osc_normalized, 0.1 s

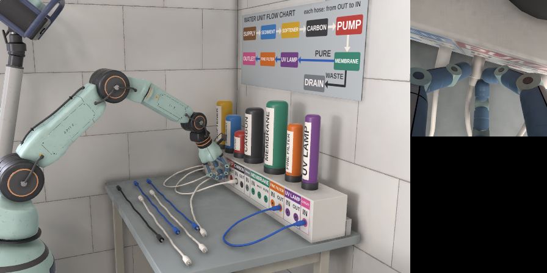R 673 137 57, 48 8 -87, -19 -96 -20, 13, tips 0 -18 144, 7 9 144, -8 10 143. Base. Camera 4 -1270 523, 39 90 -20, 92 -39 0

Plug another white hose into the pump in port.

[-0.065, -0.035, 0.054, 0.001, 0.039, 0.056, 0.33, 0.000, -0.024, 0.004, 0.027, 0.005, 0.003, -0.027, 0.007, 0.006, 0.000, 0.000, 0.000]
